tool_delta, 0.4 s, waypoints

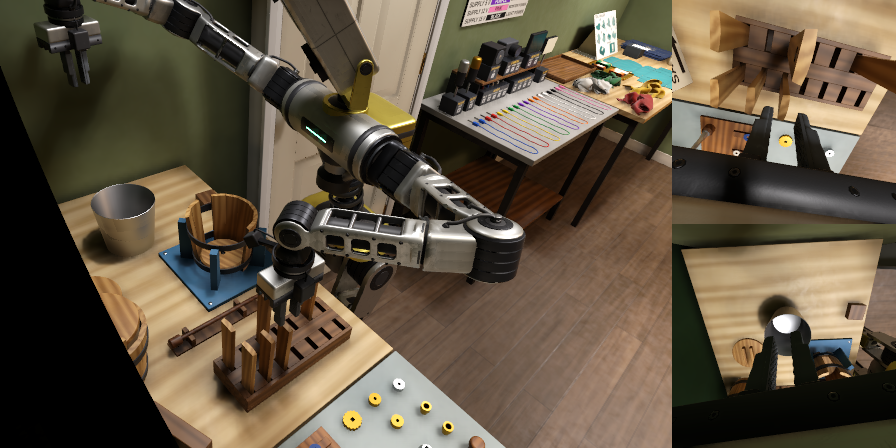R -499 472 993, 0 100 0, 58 0 81, 16. L 6 667 560, 1 100 0, 72 -1 69, 25. Base. Camera 864, 9 62 78, 99 -14 0

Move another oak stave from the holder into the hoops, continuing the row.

R500500500 L500500545500501500500
